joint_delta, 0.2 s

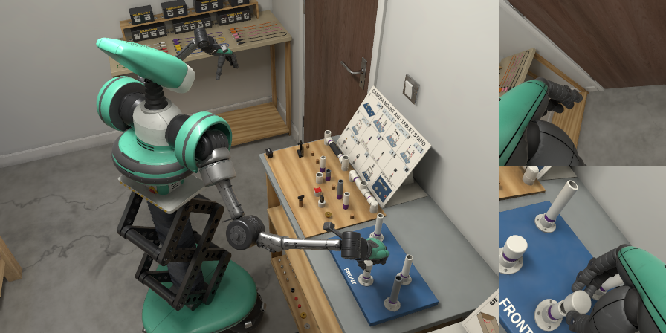R joints -24 41 84 74 68 -87 -55, 132 -754 119, 4 -2 -100, 98 -22 4, 20, tips 15 29 124, 24 64 125, 6 65 125, -10 43 56, -22 42 51. L joints 65 35 -37 109 43 -104 42, 533 157 307, 0 0 -100, -100 0 0, 96, tips 15 12 123, 21 -106 124, 4 -106 125, -13 -107 122, -28 -104 102. Torso joints 285. Base. Camera -707 -1075 1298, 55 51 -66, 63 -77 -7

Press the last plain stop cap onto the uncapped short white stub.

R500499499503499501501485t501510497i499495499m500494498r500500500l501499501 B500500500
